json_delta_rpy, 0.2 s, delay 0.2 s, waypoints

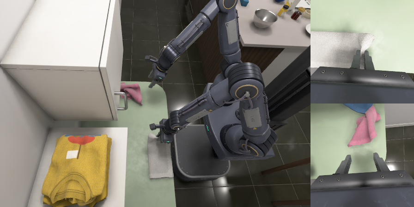R 496 -191 959, 37 0 -93, 0 -100 0, 60. L 454 110 858, 26 0 -97, 0 -100 0, 9. Base. Camera 564 425 1735, -10 -51 -85, -100 4 9

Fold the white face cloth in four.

{"right": {"position": {"x": 1.0, "y": 0.0, "z": -0.2}}, "left": {"position": {"x": 1.3, "y": 30.0, "z": 30.0}, "rotation": {"roll": -5.7, "pitch": 0.4, "yaw": 0.0}, "grip": 0.05}, "base": {"forward": 0.0, "left": -0.1, "turn_left": 0.0}}
